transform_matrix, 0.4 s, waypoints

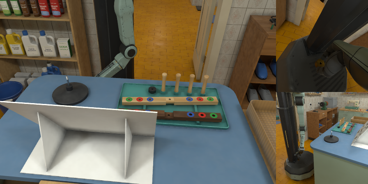R 28 -140 371, 0 0 -100, -67 74 0, 19, tips 20 30 148, 20 82 150, 8 54 76, -13 52 68. Camera 1379 -249 1480, -76 21 -61, 27 96 0
matrix: -0.742 -0.670 0.004 0.028 -0.670 0.742 0.001 -0.140 -0.004 -0.002 -1.000 0.371; gripper: 0.019; thumb: 0.020 0.030 0.148; index: 0.020 0.082 0.150; middle: 0.008 0.054 0.076; ring: -0.013 0.052 0.068

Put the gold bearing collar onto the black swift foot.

matrix: -0.742 -0.670 0.004 0.028 -0.670 0.742 0.003 -0.139 -0.005 0.000 -1.000 0.469; gripper: 0.004; thumb: 0.021 0.047 0.144; index: 0.023 0.066 0.146; middle: 0.008 0.054 0.077
